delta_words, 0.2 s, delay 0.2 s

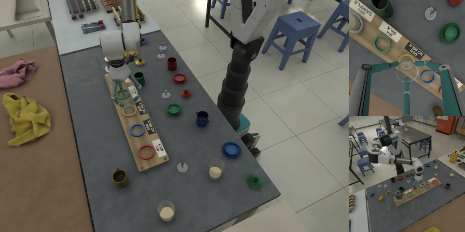R -222 760 699, 0 100 0, 51 0 -86, 51, tips 0 -32 198, 28 16 199, -28 16 199. Base. Camera 860, -1 78 62, 100 2 0

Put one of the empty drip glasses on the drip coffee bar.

R left 1 down 15 close 15t500508498i488494497m513494497 B500500500
